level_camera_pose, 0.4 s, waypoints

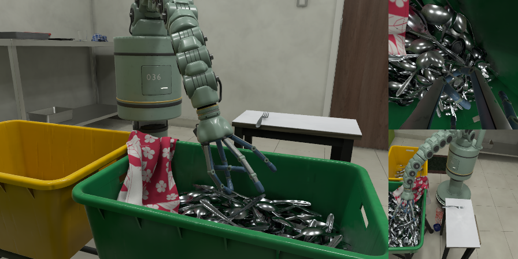R 98 359 722, 28 94 -19, 86 -34 -38, 182, tips 0 50 141, 8 -3 193, 76 104 177, -76 104 177, -7 -2 192. Camera 853, 0 26 96, 100 -1 0
R524590430528594481586466462182t500500500i500500500m500500500r500500500l500500500

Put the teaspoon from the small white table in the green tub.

R524592430i492503497m499500501r501500501l507503497
